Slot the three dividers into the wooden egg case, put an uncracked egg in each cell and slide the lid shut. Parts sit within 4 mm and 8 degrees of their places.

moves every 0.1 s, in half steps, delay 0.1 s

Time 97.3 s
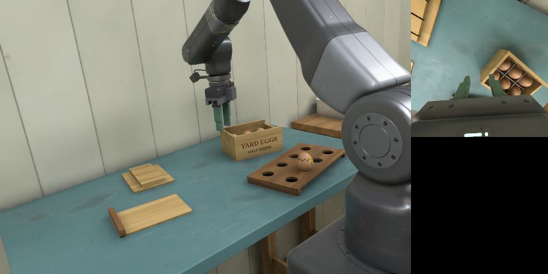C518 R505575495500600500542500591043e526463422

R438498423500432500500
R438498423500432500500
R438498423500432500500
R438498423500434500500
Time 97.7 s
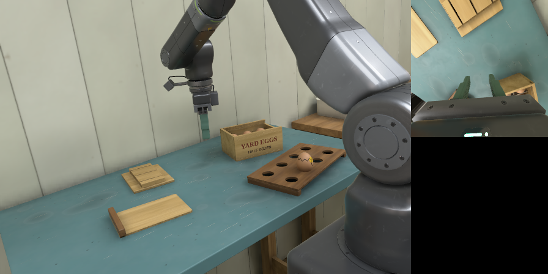C518 R491575479500600500493500600043e520459412

R440498424500434500500
R440500424500432500500
R440500424500432500500
R437500425499434502500
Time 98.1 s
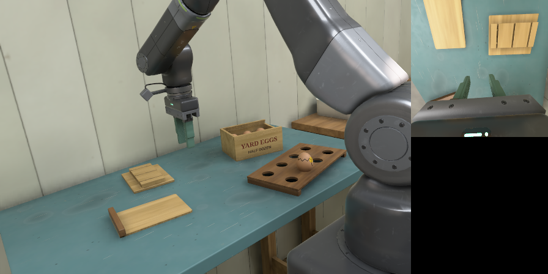C518 R477575463500600501446499584043e515456403

R440502424497434501500
R440502424498432499493
R440502424500432500500
R440502424500432500500
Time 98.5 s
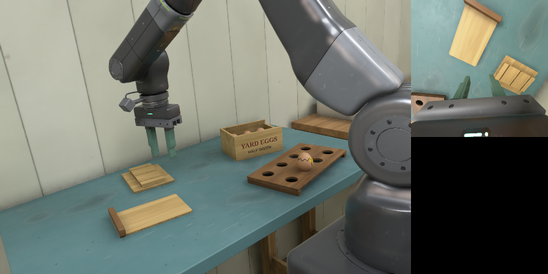C518 R463575447500600500412500547043e509455395

R440502424499434502500
R439502426499434502500
R439504426499432502500
R443512426500434500500
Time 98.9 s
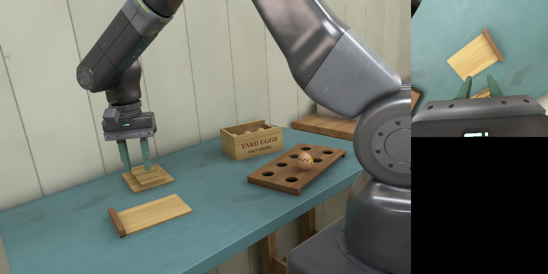C518 R450576431500600500400500499036e503456386

R453536437500446500500
R463558454499458502500
R481560475499476502500
R495544489
